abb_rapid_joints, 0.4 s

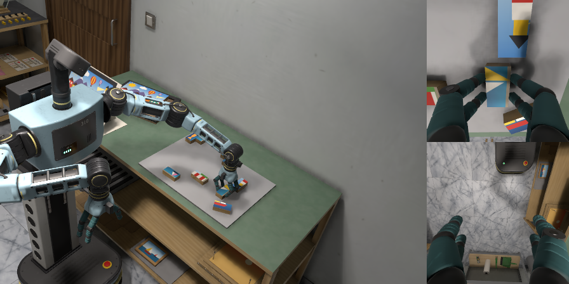R joints 114 48 -97 102 -72 97 144, 461 -192 290, 0 0 -100, 0 100 0, 112, tips 19 -66 131, 19 66 131, -19 66 131, -19 -66 131. L joints 70 52 -80 51 -96 77 -8, 548 473 35, 0 0 -100, 100 -10 0, 37, tips 18 27 131, 19 -27 131, -19 -27 131, -19 27 131. Torso joints 699. Base. Camera 1129 -761 1301, -39 70 -59, 81 57 15
T_ROB_R: MoveAbsJ [113.6,47.7,-97.3,101.6,-72.5,96.8,144.0], vmax, fine, tool0;
T_ROB_R: g_MoveTo 111.7;
T_ROB_R: Set_thumb [18.6,-65.8,131.2];
T_ROB_R: Set_index [18.6,65.7,131.2];
T_ROB_R: Set_middle [-18.6,65.7,131.2];
T_ROB_R: Set_ring [-18.6,-65.7,131.2];
T_ROB_L: MoveAbsJ [69.6,51.9,-79.7,50.5,-96.0,77.4,-7.5], vmax, fine, tool0;
T_ROB_L: g_MoveTo 37.0;
T_ROB_L: Set_thumb [18.4,26.5,130.9];
T_ROB_L: Set_index [18.6,-26.7,131.3];
T_ROB_L: Set_middle [-18.6,-26.7,131.1];
T_ROB_L: Set_ring [-18.6,26.5,131.1];
Set_torso [699.5];
Set_base [0.0,0.0,0.0];

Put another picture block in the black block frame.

T_ROB_L: MoveAbsJ [70.3,52.6,-79.6,51.8,-96.1,78.4,-7.0], vmax, fine, tool0;
T_ROB_L: g_MoveTo 20.2;
T_ROB_L: Set_thumb [18.4,18.5,128.9];
T_ROB_L: Set_index [18.6,-11.7,127.3];
T_ROB_L: Set_middle [-18.6,-13.1,127.3];
T_ROB_L: Set_ring [-18.6,12.6,127.1];
Set_base [0.1,0.0,0.0];
